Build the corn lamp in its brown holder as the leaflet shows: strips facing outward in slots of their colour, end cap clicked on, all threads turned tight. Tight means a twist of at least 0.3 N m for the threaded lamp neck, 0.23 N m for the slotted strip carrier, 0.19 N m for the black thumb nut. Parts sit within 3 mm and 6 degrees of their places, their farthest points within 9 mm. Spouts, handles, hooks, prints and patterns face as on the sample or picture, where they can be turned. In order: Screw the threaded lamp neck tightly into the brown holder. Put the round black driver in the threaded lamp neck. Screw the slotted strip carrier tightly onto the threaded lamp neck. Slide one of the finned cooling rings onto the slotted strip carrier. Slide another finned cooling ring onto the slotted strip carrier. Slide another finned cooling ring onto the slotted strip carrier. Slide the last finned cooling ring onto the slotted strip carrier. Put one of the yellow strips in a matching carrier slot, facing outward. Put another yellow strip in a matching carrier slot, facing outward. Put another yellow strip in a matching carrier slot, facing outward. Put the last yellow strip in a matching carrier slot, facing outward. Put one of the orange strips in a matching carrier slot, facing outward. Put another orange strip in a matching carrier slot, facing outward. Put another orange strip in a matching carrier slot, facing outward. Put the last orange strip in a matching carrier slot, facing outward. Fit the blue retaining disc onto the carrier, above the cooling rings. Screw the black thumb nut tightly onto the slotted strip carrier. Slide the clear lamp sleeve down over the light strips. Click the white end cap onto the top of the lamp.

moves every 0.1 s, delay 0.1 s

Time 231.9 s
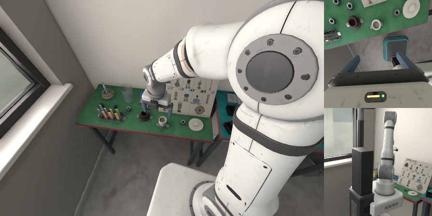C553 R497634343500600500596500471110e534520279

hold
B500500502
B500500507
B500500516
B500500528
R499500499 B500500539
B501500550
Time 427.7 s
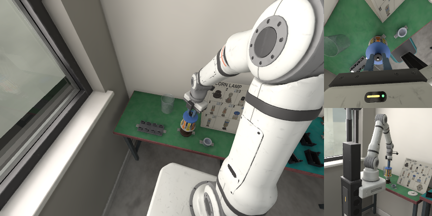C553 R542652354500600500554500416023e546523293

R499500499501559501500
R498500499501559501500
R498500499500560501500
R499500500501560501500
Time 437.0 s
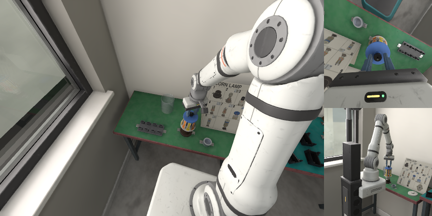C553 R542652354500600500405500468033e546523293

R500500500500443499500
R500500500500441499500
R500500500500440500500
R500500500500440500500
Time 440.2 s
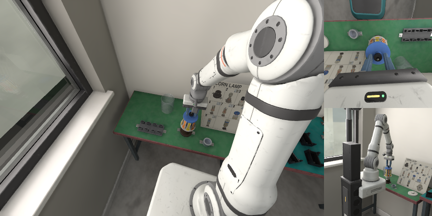C553 R542652354500600500401500516033e546523293

hold
hold
hold
R500500500500506500500
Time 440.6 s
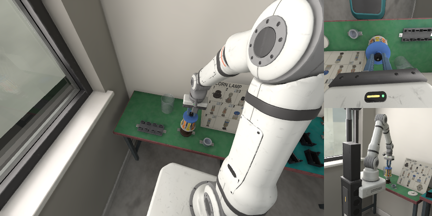C553 R542652354500600500401500517022e546523293

R500500500500526500500
R500500500500546500500
R500500500500557500500
R500500500500559500500
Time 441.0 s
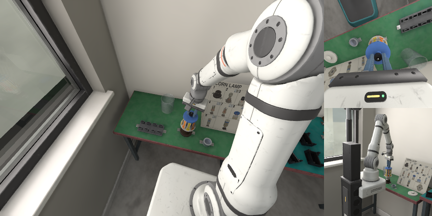C553 R542652354500600500417500556022e546523293

R500500500500560500500
R500500500501560500500
R500500499501559500500
R500500499501559501500
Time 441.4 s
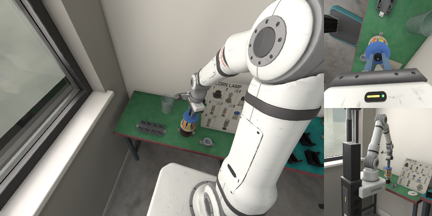C553 R542652354501600500487500599022e546523293

R500500499501560501500
R500500499500560500500
R500500499500559500500
R500500499500559500500
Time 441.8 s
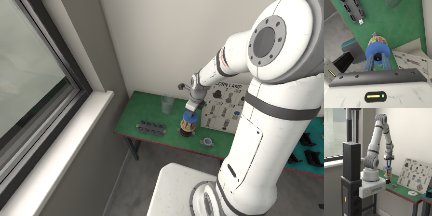C553 R542652354500600500564500577022e546523293

R500500499500560500500
R500500499500560500500
R500500499500560500500
R500500499500559501500
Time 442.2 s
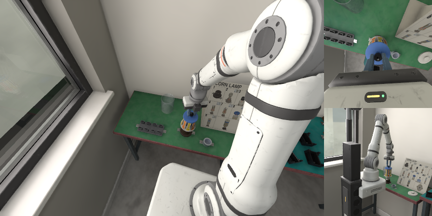C553 R542652354501600500600499504022e546523293

R499500499500559501500
R499500499500560501500
R499500499501560501500
R499500499501560501500
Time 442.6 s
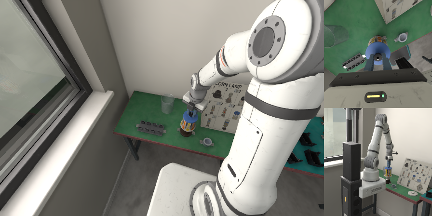C553 R542652354501600499570499428022e545523293

R499500499501559501500
R499500499501559501500
R499500499501560501500
R499500499501560500500
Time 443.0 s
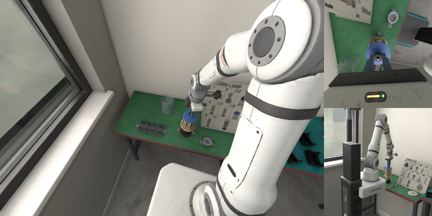C553 R542652354500600499494499400022e546523293

R499500500501560500500
R499500500501560500500
R499500500501560500500
R499500500501554500500
